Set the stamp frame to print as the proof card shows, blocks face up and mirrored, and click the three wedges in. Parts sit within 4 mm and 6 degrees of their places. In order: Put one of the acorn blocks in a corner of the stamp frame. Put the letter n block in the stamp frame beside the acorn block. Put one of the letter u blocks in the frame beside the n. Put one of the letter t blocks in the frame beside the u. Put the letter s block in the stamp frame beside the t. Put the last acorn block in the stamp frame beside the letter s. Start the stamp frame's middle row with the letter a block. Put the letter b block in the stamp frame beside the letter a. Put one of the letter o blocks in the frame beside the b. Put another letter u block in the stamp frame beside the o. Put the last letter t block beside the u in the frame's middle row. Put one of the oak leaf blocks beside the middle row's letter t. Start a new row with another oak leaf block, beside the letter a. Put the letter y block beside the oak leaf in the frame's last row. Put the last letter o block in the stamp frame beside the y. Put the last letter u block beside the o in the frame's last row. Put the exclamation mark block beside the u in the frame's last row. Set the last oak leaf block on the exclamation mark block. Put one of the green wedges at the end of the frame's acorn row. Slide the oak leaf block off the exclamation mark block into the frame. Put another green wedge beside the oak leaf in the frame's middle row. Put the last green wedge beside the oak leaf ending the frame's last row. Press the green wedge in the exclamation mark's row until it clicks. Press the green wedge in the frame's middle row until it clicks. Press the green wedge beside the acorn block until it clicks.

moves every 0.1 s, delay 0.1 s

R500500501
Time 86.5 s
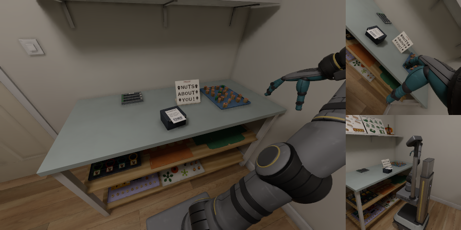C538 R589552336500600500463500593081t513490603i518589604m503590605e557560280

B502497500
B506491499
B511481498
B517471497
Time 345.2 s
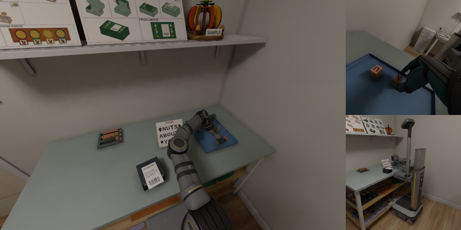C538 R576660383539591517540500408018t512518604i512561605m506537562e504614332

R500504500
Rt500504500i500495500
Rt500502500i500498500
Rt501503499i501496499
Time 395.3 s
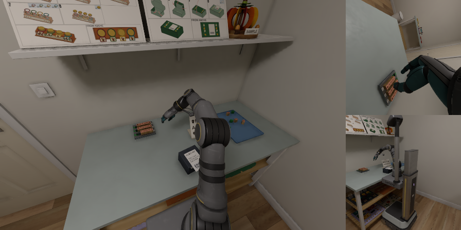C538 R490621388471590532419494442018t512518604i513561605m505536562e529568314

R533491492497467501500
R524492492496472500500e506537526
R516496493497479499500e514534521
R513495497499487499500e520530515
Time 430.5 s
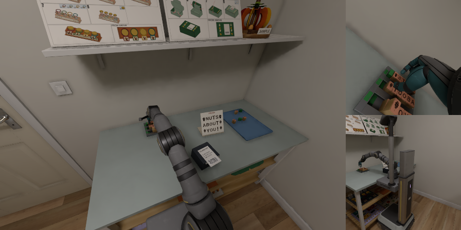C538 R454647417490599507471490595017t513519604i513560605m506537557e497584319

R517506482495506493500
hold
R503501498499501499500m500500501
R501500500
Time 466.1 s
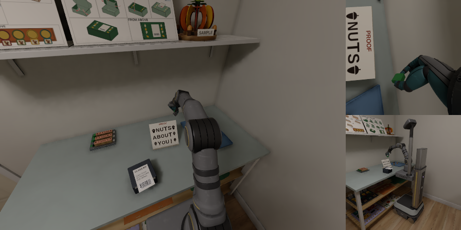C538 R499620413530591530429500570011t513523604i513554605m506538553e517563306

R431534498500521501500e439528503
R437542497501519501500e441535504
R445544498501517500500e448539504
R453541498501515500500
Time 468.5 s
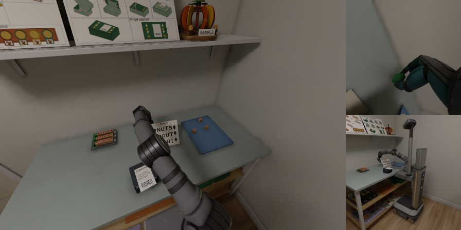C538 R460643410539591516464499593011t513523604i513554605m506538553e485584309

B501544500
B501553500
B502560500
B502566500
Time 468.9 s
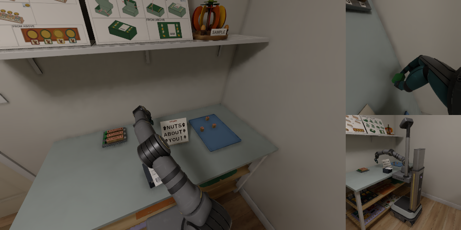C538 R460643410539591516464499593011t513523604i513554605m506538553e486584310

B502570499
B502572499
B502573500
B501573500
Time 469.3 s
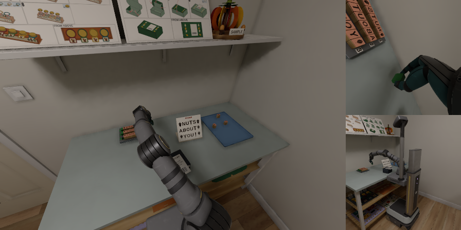C538 R460643410539591516464499593011t513523604i513554605m506538553e488584310

Rt500510498 B501572500
B502568500
B502563500
B502556500
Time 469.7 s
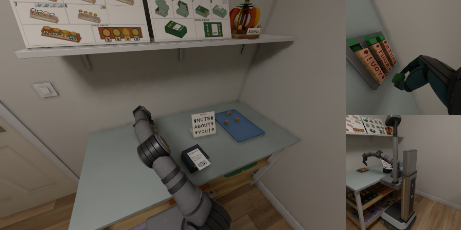C538 R460643410539591516464499593011t512523604i513554605m506538553e487584310

B501548500
B501539500
B501530499
B501519500
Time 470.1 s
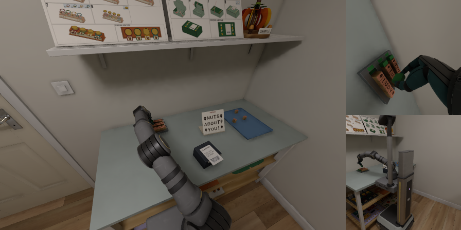C538 R460643410539591516464499593011t512523604i513554605m506538553e486584309

B500509500
hold
hold
hold
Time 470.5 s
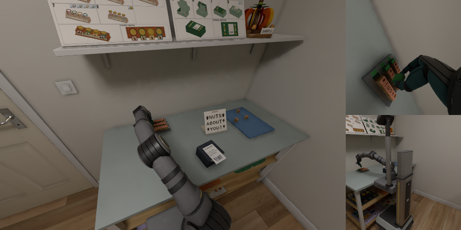C538 R460643410539591516464499593011t512523604i513554605m506538553e484584309

hold
R500510499
R499519499500501501500
R498525498499501501500
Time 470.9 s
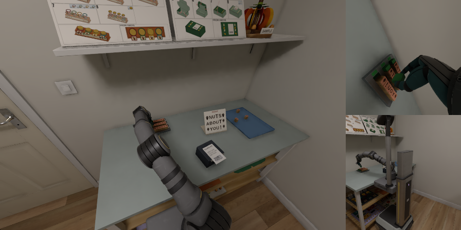C538 R460643410539591516464499593011t512523604i513554605m506538553e484584309

R498522498
R499514499
hold
hold
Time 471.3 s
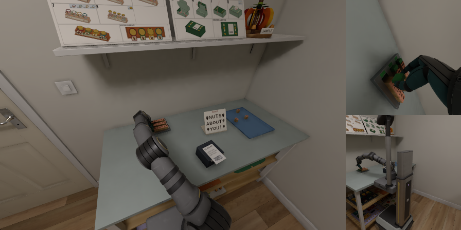C538 R459651409539591515465500594011t512523604i513554605m506538553e482587309

hold
R501509500
R500517500
R500521500
R500517500
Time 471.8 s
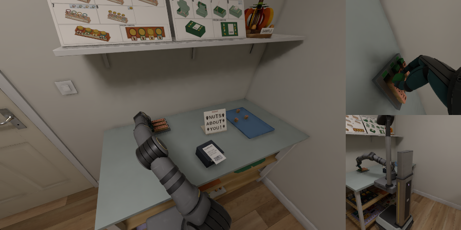C538 R459654410539591515465500594011t512523604i513554605m506538553e482589310

R500511500
R501507500
R501507500
R501507500
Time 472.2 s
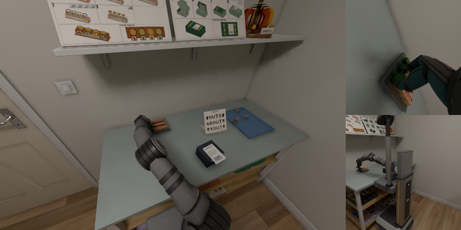C538 R459659409539591515465500594011t512523604i513554605m506538553e481591310

R500506500
hold
R501503500
Rt504509498i502490498
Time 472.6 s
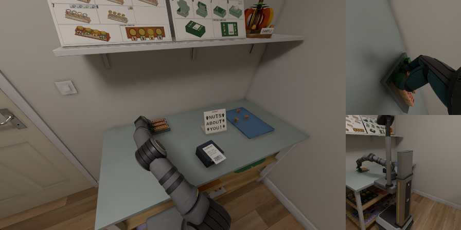C538 R459661410539591515465500594010t510524604i512555605m506538553e481592310

hold
hold
R501500501501500500500
R500498501503500501500
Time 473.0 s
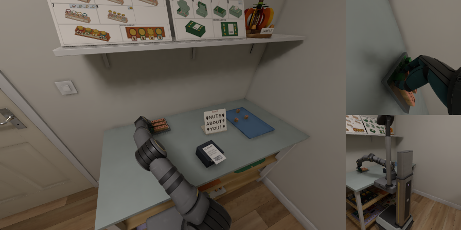C538 R459661409539591515465500594011t512524604i513555606m506538553e481592310

R500498501504500501500
R500498501505500502500
R500500501
hold
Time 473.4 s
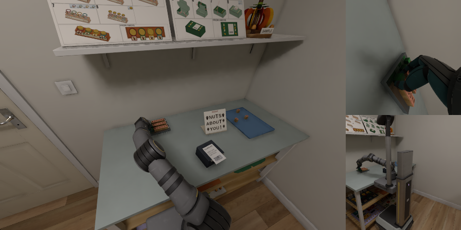C538 R459661410538591517465497593011t513523604i513555606m506538553e480592309

R500501500500500500500
R500500500498500499500
hold
R501500500498500500500
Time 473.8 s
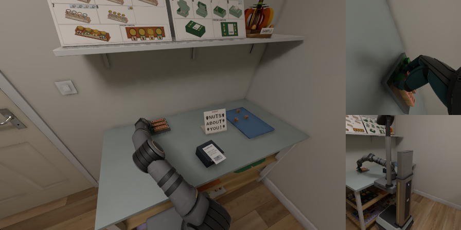C538 R459661410537591519465494593011t513522604i513554606m506538553e479592309

hold
hold
hold
R500502500
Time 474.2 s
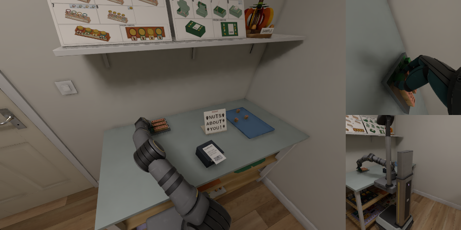C538 R459661410538591518465497594011t513522604i513554606m506538553e480592309

R500504500t501509498i500494498
Rt500503499i500498499
Rt500499500i500501500
R501501500t501498500
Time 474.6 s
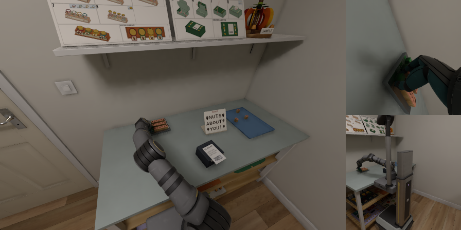C538 R459662410538591518465497594011t512523604i513555606m506538553e479592309

Rt501498500i501501500
Rt501497500i501502500
Rt501495500i500504500
Rt501494500i500504500
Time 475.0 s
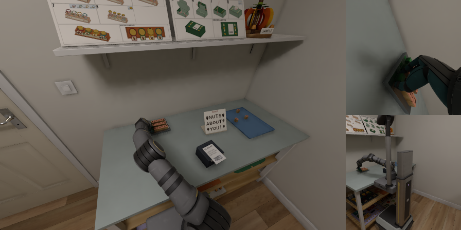C538 R459662410538591518465497593014t512521604i513557606m506538553e480592309

Ri500504500
Rt502495501
R501499501i500502500
R501488501
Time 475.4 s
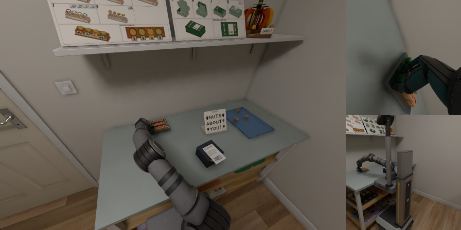C538 R459662410538591518465497593019t512517604i513560606m506538553e480592309

R501477501
R502476500501500504500t501501500
R503484499501499510500t500504500m500499503
R505491499501498518500i499499500m500499506
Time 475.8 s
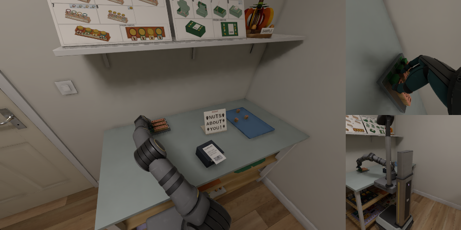C538 R459658410537591518465497593023t513514605i514561606m506538553e481589309

R506492499501498524500t499503500m500499507
R506492499501497526500
R506492499502497525500m499500504
R505494499502497520500
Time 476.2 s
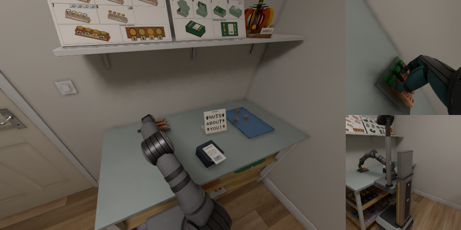C538 R460654409513597519465486593018t513518605i513561606m506536559e489580309

R504494499501497515500
Rm500500501
R501497501500499504500
hold
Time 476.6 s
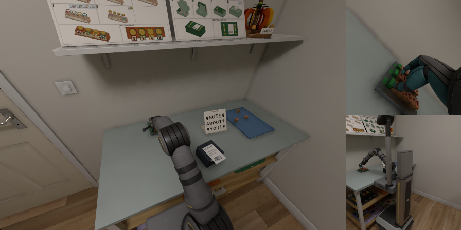C538 R460652409493598521465478591018t513518605i513561606m505536561e501574313

hold
hold
hold
Rt513506500i500510500m500500504
Rt534522493i501529496m499507525
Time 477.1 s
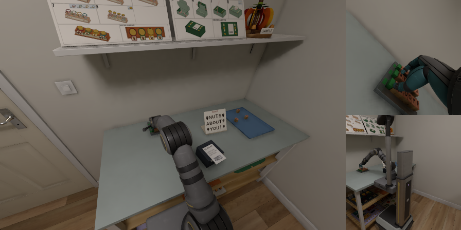C538 R460652409492597521465478591018t513518605i513561606m505536562e502574313

Rt543539480i505547486m498542543
Rt532551467i506545480m498580528
Rt503553461i508533479m500582503
Rt489537472i506516487
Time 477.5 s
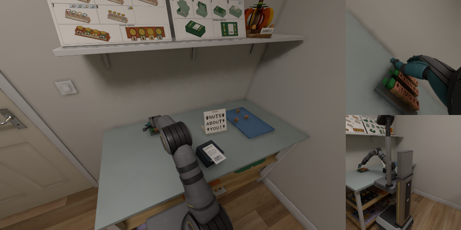C538 R460652409492597521465478591027t560560583i517609592m503590607e502574313

Rt491517487i504504497
Rt495502500i499495506m500502498
Rt498488508i493469521m499470513
Rt491476511i492442523m500428504
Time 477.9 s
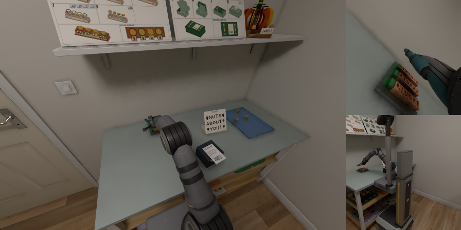C538 R460652409492597521465478591023t550585564i522617585m504623591e502574313

Rt481466507i495435515m501420475
Rt473464497i499449502m502444459
Rt478472494i501474497
Rt488484495i500491498
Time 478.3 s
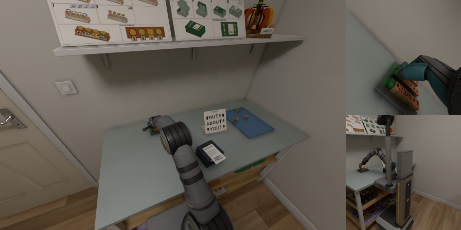C538 R460652409492597521465478591000t532555573i514553608m504540578e502574313

Rt495493499i500497499m500499495
R500502500t497497499i500496499m500500498
R501511500t498498499
R502520500
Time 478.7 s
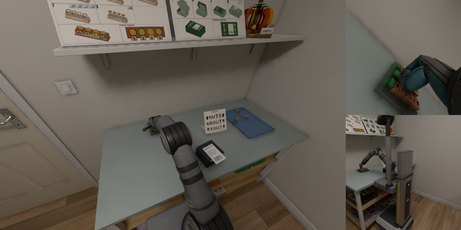C538 R460653409492597521465478591000t519538569i514542605m505536563e502574313

R502522500i500499500
R501519500
R500517500
R501519499
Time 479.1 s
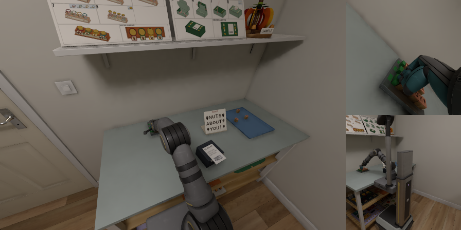C538 R460659410492597521465477591000t518537568i514540604m505536563e501577316

R501519500
R501519499
Ri500502501
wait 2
R501509499i499503501
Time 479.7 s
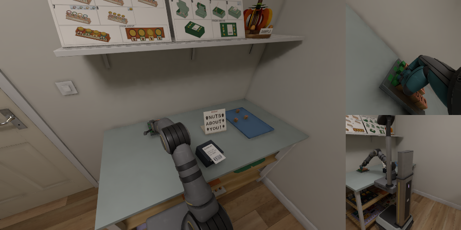C538 R460659411490597523466475591000t518537568i515539604m505536563e500578317

R501500499
R501492499
R500486503
R493487519
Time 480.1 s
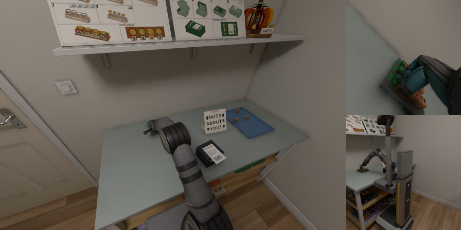C538 R461658409492597521465477591000t518537568i514541605m505536563e501576315

R488494534i500499500
R489504533
R494508519
R499511506
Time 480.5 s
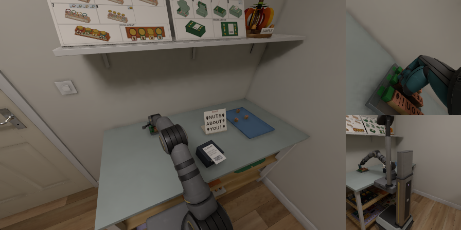C538 R457656418492598520465478591000t518537568i514541605m505536563e500583319

R500513501
R501517500
R501520499
R501521499i500499500
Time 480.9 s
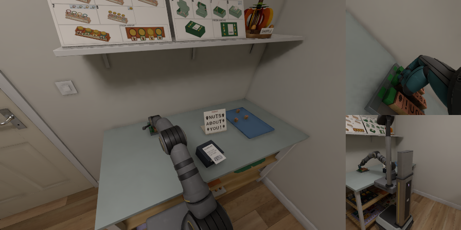C538 R456659420491597522466476591000t518537568i514541605m505536563e499586322

hold
hold
Ri500501500
hold
R501518499i500501500
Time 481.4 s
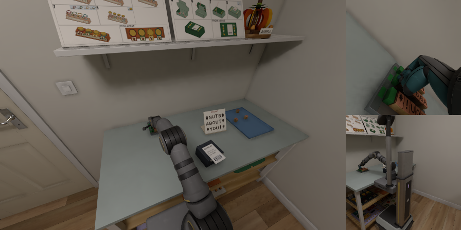C538 R456659420491597523466475591000t518537568i515539604m505536563e499586322

R501509498i500501500
R501500498
R501492499
R499486502
R493486518
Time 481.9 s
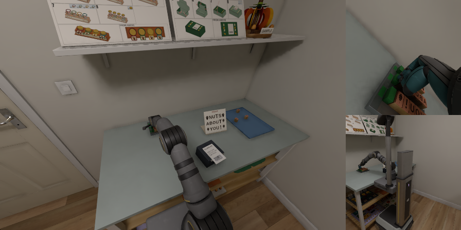C538 R457659419492597521465477591000t518537568i515538604m505536563e499585321

R488493534i500501500
R489504533i499502501
R494509519
R499511505i500501501
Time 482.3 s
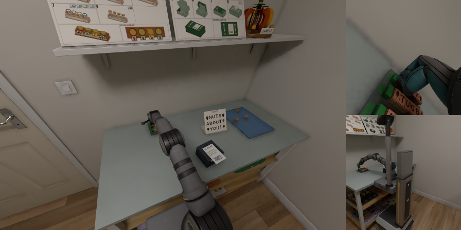C538 R454655426492598521465478591000t518537568i515538604m505536563e498595325

R500512501i500501500
R501517500i500501500
R501521500
R501522499i499503501
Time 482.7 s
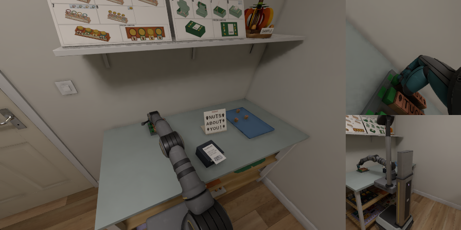C538 R453659429492597522465477591000t518537568i515539604m505536563e498599327

R501522499
Ri499504502
hold
Ri499504501
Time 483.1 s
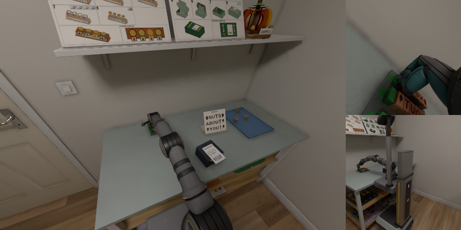C538 R452659430490597523466475590000t518537568i515538604m505536563e497600328

R501520499
R501513499
R501504499i499506502
R501498499i499508503
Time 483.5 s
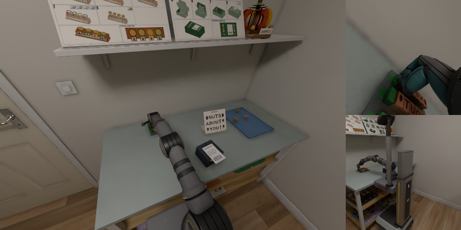C538 R452659430491597523466475591000t518537568i515538603m505536563e497600328

R501493500i499503501
R501488500i499506502
R502481500i500499500
R507466499499503500500
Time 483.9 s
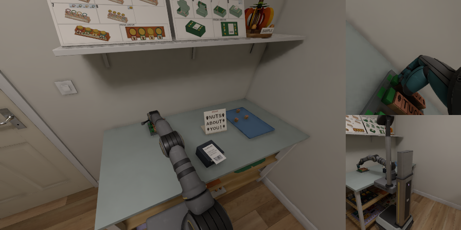C538 R453657429492597521465478591000t518537568i514543605m505536563e498598326

R514451499497508502500i500497499
R526450497495515504500i501496499
R537462496493521506500
R545478495491525507500
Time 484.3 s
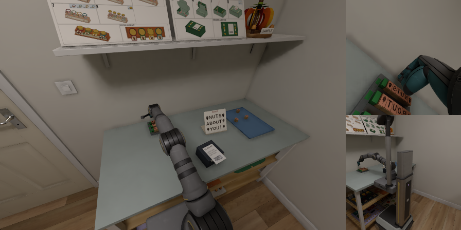C538 R457643428491598519473480594000t518537568i514541605m505536563e499591324

R549487495491527508500
R551494494491529510500
R551496494492529510500
R548492494493527510500
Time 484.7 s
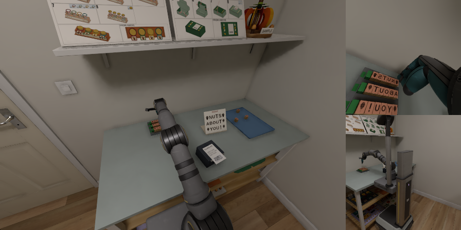C538 R473637427487598512505489599000t518537568i515540605m505536563e501583320

R543486495495524509500
R533485496497519507500
R523487497498514505500
R513493498499508503500
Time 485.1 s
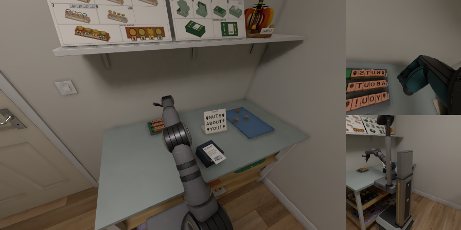C538 R488634425478597510535498594000t518537568i515540605m505536563e503578318

hold
hold
hold
hold
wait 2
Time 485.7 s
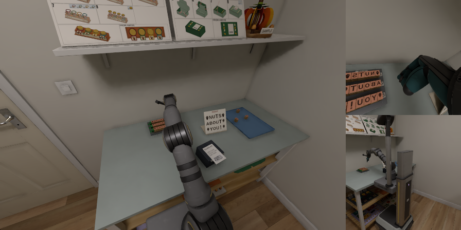C538 R491632424477597511542500591000t518537568i515540605m505536563e503577317

R499500500
hold
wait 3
Rt500500506i499506502m500500503
Rt498494523i499522504m499503517
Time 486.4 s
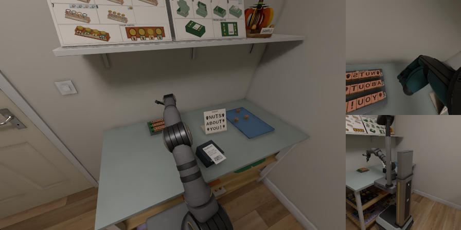C538 R491632424477597511542500591000t518537568i515540605m505536563e503577317

Rt496475535i501537502m498521535
Rt496459530i502538499m498542538
Rt497458515i502531496m499549526
Ri503519496m500532509
